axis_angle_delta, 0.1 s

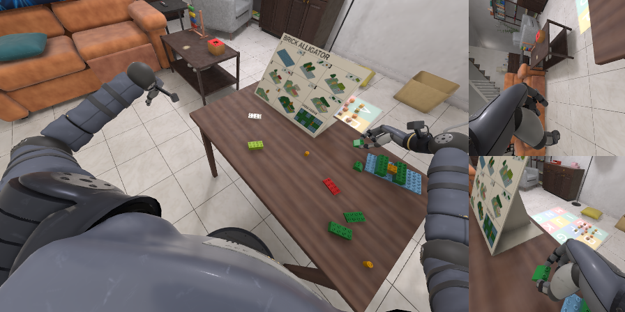R 672 -316 63, -2 50 -87, 100 6 0, 14, tips 15 25 124, 15 65 125, 7 43 64, -9 41 58, -21 39 53. L 514 561 142, -10 56 -82, -98 -18 0, 34, tips 15 -13 124, 15 -80 125, 6 -44 74, -10 -40 66, -21 -39 59. Base. Camera 115 26 572, 50 20 -84, 37 -93 0

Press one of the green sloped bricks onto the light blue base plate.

right position: -1.4 -3.6 1.0; rotation: 0.00 0.00 -1.00 6.5; gripper: 0.0; thumb: 0.3 3.1 -1.1; index: 0.6 -3.0 -1.3; middle: 0.0 0.1 -0.2; ring: -0.1 0.1 -0.1; little: 0.0 0.1 -0.1
left position: 0.0 0.0 0.0; thumb: 0.0 0.0 0.0; index: 0.0 0.0 0.0; middle: 0.0 0.0 0.0; ring: 0.0 0.0 0.0; little: -0.1 0.0 0.0
base: 0.0 0.0 0.0
